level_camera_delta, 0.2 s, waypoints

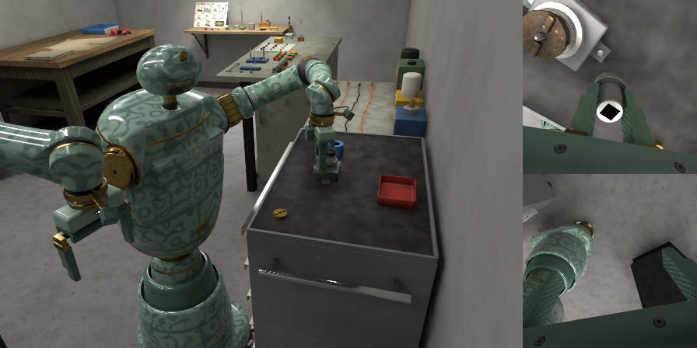R -314 476 566, -4 100 2, -55 -1 -84, 110. L 149 540 1019, 0 100 0, 14 0 -99, 25. Base. Camera 628, -2 49 87, 100 4 0

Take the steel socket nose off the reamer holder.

R500499500 L486542475499500500475 B500500500
